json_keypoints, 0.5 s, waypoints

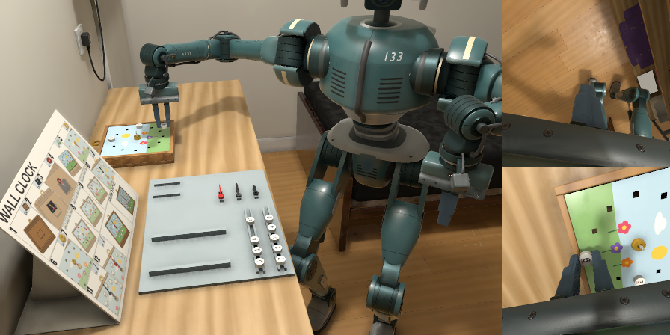R 231 -573 89, 0 0 -100, 60 -80 0, 18. L 421 260 148, -1 0 -100, -8 -100 0, 0. Base. Camera 1197 288 690, -74 -43 -52, -48 87 -3
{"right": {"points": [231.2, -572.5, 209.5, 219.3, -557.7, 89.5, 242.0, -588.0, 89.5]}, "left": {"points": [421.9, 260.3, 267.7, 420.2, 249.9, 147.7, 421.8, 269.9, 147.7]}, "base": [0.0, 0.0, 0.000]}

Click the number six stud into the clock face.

{"right": {"points": [224.4, -587.9, 190.6, 217.6, -581.0, 70.6, 229.5, -597.0, 70.6]}, "left": {"points": [422.1, 260.3, 267.5, 420.3, 250.0, 147.6, 421.9, 269.9, 147.5]}}
